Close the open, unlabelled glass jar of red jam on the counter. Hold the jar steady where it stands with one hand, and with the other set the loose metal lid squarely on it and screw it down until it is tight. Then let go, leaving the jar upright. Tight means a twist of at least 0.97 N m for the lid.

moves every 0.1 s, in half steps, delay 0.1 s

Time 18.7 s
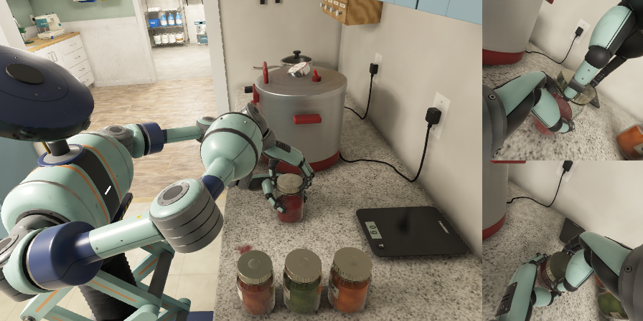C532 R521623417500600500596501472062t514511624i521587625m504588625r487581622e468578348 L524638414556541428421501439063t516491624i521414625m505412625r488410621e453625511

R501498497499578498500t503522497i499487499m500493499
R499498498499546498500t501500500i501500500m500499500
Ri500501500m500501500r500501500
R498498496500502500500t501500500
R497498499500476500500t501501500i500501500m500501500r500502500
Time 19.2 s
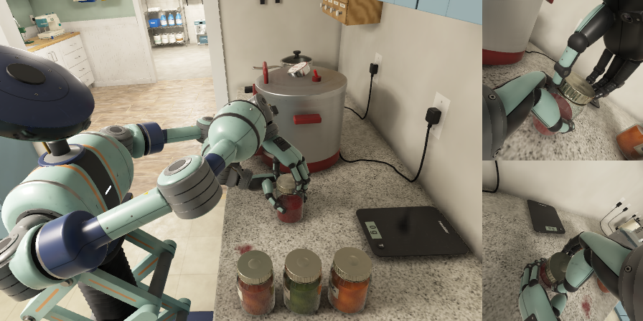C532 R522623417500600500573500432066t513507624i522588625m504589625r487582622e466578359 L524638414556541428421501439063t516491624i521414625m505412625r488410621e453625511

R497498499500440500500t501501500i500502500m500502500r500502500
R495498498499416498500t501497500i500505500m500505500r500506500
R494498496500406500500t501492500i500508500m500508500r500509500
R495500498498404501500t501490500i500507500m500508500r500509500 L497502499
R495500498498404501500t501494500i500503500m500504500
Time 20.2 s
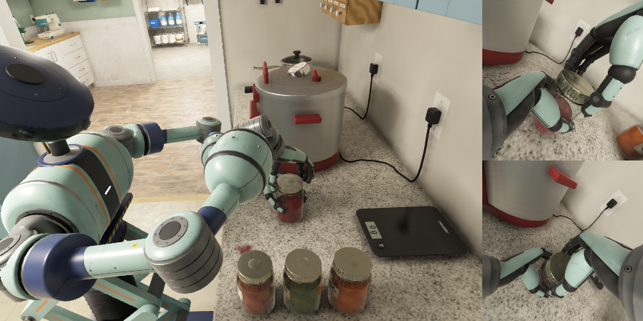C532 R521623416500600499580501560080t515500624i521595625m504596625r487593622e469586326 L524639414556541428421501439063t516491624i521414625m505412625r488410621e453625511

R497498499502456499500t500510501i499495501m500497500
Rt499500500i500499500
R496498502500498500500t500498500
hold
Rt500502500i500499500m500498500r500498500
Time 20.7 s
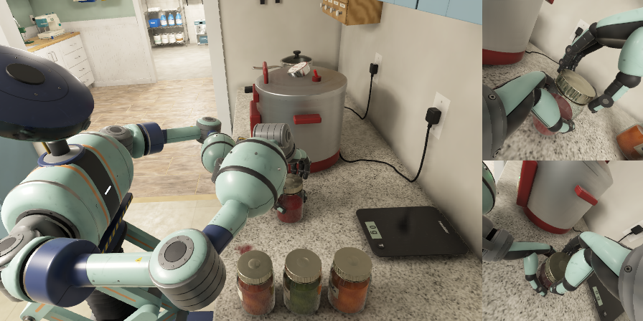C532 R521623416500600500555500583072t515504625i521591626m504592625r487593622e469591325 L524639414556541428421501439063t516491624i521414625m505412625r488410621e453626511

R498500501500502500500t500505500i500495500m500495500r500495500
R499500503500504500500m500495500
R497500504500506500500t500504500i500495500m500495500r500495500
R496498502500508500500t500499500i500501500m500495500r500495500
R498498501500508500500t500503500i500499500m500499500r500495500
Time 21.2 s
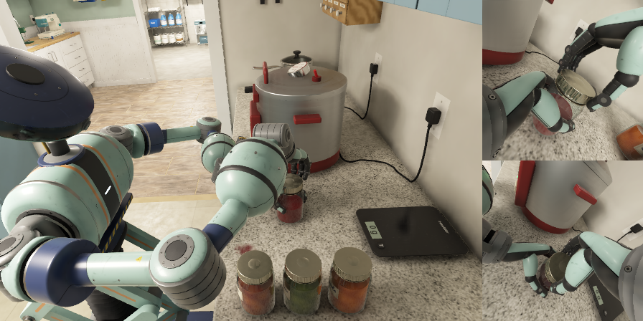C532 R521623417500600500558500582066t515506624i521587625m504587625r487587622e469590325 L524639414556541428421501439063t516491624i521414625m505412625r488410621e453626511

R498498501500516500500t501519499i500490500m500495499
R498500501500536500500t502535495i499481499m500491499
R498498501500556500500t504542491i499477497m500488498
R498498501500564500500t504540491
R499498503500566500500t504541490i499475496m500485497r500497500
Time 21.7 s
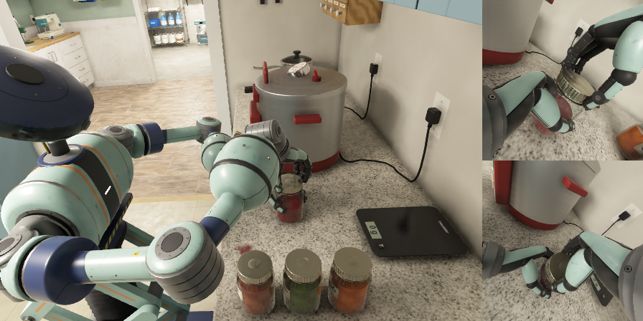C532 R521623417500600500580500561062t514509625i522586626m504587625r487583622e469585327 L524639414556541428421501439063t516491624i521414625m505412625r488410621e453626511

R499498503500566500500
R499498503499560498500 Lt499460492
R499498503499548498500t505541490
R498498501502538499500r500494499
R500498500502530499500
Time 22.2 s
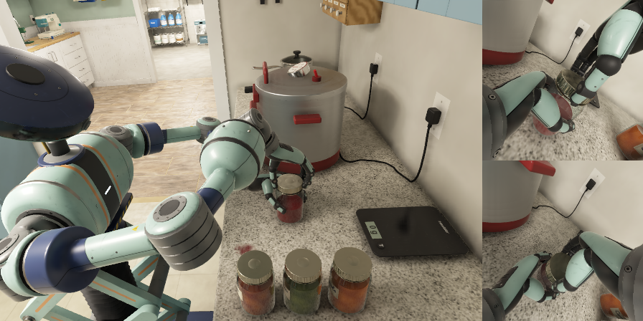C532 R521624417500600500599500514061t514509625i522585625m504586625r487581622e468579336 L524639414556541428421501439063t516491624i521414625m505412625r488410621e453626511

R498498501500530500500
R498498501500530500500m501486498r501499500
R498498501500530500500
R498498501499530498500t508541490r501497500
R497498499499530498500t510541490r500494499
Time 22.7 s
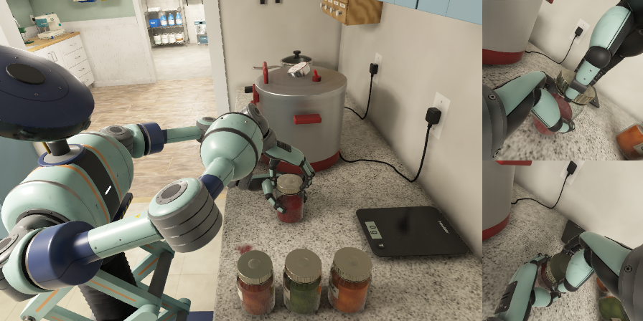C532 R522624417500600500600500490061t511509624i523585625m505587625r488580622e468578341 L524639414556541427420501439063t516491624i522414625m505412625r488410621e453626511

R499498498500532500500
R499496498500530500500t513541490i497477497r500494499
R497496499500524500500
R497496499500518500500t516542490m498485498
R497498499500516500500
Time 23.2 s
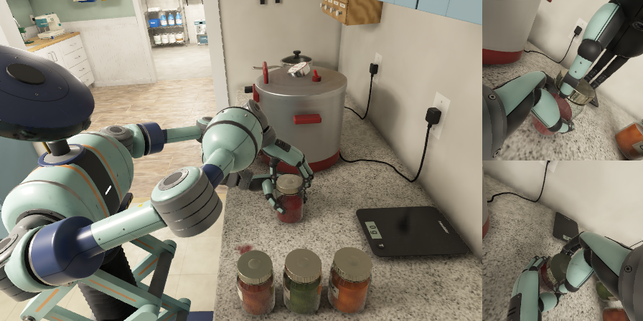C532 R522624417500600500594500467061t509509624i523584625m506587625r487581621e467577348 L524639413555540427420501441062t515491624i522415625m505413625r488410621e452625512

R497498499499514498500t518542490
R497498499500514500500
R497498499500516500500t518543489m499485497
R497498499500516500500 Lt503460492i498522498m500514498r501507500
R497498499500516500500
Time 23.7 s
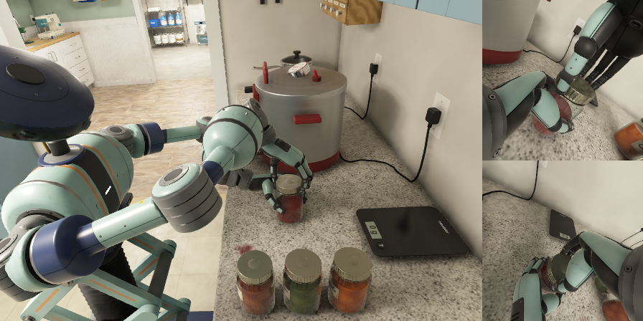C532 R522624417500600500592500460061t511509624i523583626m505586625r487581621e467577349 L524639413554540426419501441062t514491624i522415625m505413625r488410621e452625512

R497498499500516500500 L497506504
R497498499500516500500t516543489i496479497
R497498499500516500500
R496498497500518500500t517543489r500494500
R497498499500498500500 L498498501500500500500t504459492r499507500
